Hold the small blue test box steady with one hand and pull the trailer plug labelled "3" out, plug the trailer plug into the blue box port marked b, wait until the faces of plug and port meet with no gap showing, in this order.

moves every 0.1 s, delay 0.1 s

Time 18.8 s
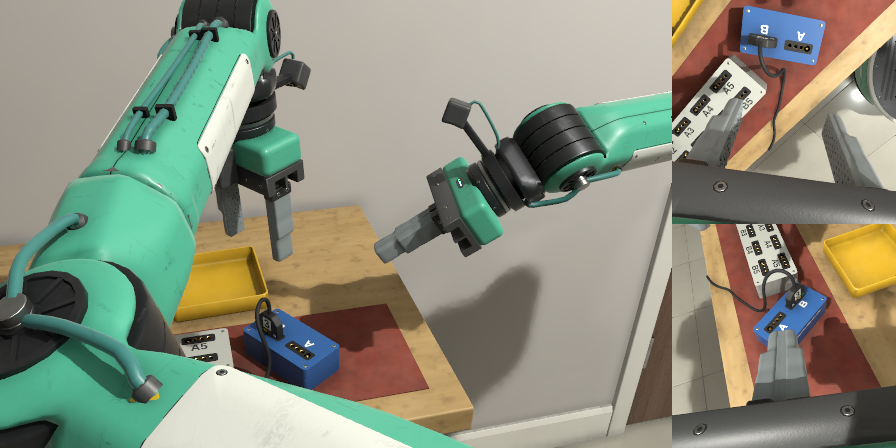C530 R512603412418557498495497600000e640575454 L479595402505600504574499433064e471557308

done
